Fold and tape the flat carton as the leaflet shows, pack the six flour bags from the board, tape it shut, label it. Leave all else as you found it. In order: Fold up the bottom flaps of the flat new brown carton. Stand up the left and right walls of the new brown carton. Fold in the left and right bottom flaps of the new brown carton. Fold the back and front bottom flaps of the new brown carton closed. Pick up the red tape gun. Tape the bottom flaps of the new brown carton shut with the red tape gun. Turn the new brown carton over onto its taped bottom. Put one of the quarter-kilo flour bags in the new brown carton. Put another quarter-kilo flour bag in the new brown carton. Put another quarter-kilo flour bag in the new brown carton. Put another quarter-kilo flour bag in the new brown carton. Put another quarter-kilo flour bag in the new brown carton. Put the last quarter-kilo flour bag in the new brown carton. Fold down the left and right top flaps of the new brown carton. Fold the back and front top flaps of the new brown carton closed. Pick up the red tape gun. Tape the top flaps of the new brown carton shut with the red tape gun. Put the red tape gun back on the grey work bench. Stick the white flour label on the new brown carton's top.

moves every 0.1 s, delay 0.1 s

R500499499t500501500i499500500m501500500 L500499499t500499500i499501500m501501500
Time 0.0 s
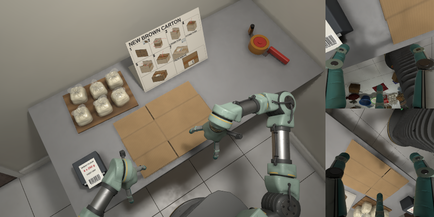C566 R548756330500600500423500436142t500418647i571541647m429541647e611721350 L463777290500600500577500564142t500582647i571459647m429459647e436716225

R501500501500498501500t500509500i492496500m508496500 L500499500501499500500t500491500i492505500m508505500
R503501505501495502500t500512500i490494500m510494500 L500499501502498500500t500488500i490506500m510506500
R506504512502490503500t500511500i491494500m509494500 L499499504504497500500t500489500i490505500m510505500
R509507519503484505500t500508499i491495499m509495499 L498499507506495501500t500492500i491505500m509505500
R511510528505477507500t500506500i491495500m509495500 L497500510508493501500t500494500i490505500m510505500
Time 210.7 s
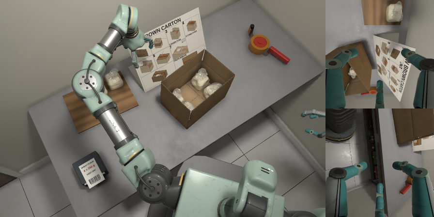C566 R657758349443577530507468594066t500459647i536521647m465520646e685700261 L469730419507599510415501553109t500562647i554469647m446469647e440678348

L425501509502486503500
L428503509502486503500
L436512507503486504500
L446523506503486504500
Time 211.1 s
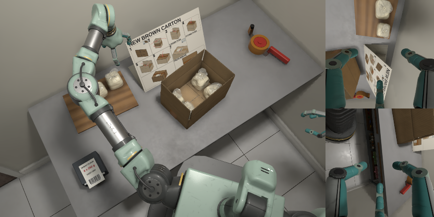C566 R657758349443577530507468594066t500459647i536521647m465520646e685700261 L447731422503599512408498539109t500562647i554469647m446469647e436680345

L461539504503486504500
L474552502503486503500
L485559500503487502500
L493558499503488502500
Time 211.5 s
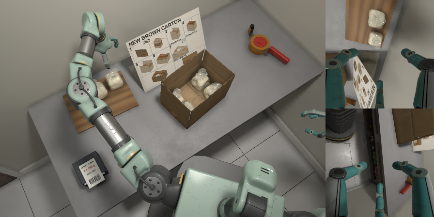C566 R657758349443577530507468594066t500459647i536521647m465520646e685700261 L434743424497599515403493525109t500562647i554469647m446469647e434685345

L498549498503491502500
L500537498503493501500
L501523498502496501500
hold
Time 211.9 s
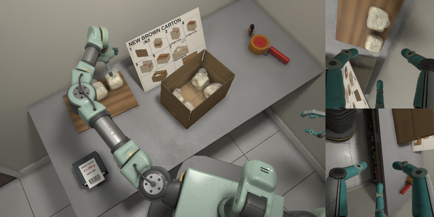C566 R657758349443577530506468595066t500459647i536521647m465520646e685700261 L433758425493598517402491515109t500562647i554469647m446469647e431693344

hold
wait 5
L501498498
L502498498
hold
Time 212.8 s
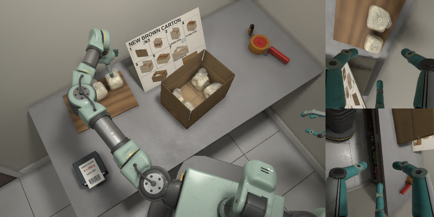C566 R657758349443577530507468594066t500459647i536521647m465520646e685700261 L433760424493598518401490514109t500562647i554469647m446469647e431695344

hold
hold
L501504499500499500500
L501511499500498500500
L501523499500496500500
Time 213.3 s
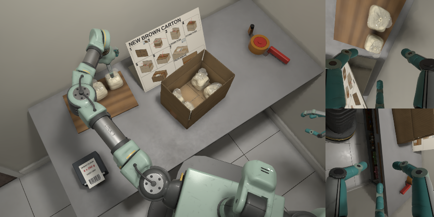C566 R657758349443577530506468594066t500459647i536521647m465520646e685700261 L433760424493598518401490514109t500562647i554469647m446469647e431695344

L501533499500494500500
L502544500501493500500
L502551500501493500500
L503552500501494500500
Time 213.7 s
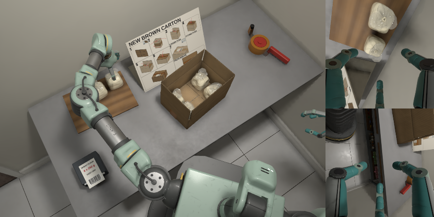C566 R657758349443577530507468594066t500459647i536521647m465520646e685700261 L434769425492598517401490509109t500562647i554469647m446469647e432699345

L502548499500495500500
L501541499
L500535498
L500528498
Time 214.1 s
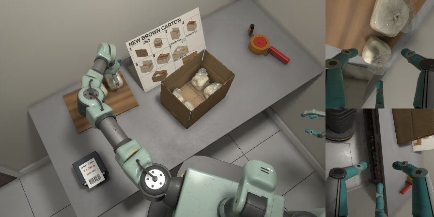C566 R657759349443577530506468595066t500459647i536521647m465520646e685700261 L434785425491598516401490503109t500562647i554469647m446469647e435707347

L500522498
L501516499
L500511498
hold
